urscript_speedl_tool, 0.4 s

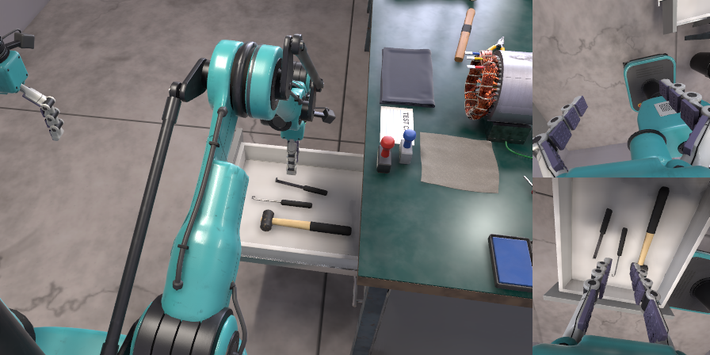R 46 915 878, 0 100 0, -16 0 -99, 34. L -445 615 670, 0 100 0, 99 0 -16, 116. Camera 1086, -2 74 67, 100 2 0

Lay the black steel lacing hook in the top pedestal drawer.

halt
